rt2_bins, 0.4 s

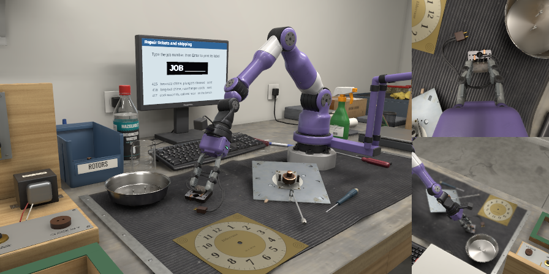R 450 14 36, 54 19 -82, 38 -92 3, 30. Camera 901 605 315, -60 -77 -22, -79 61 1

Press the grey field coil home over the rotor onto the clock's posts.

0 122 125 127 128 128 128 186
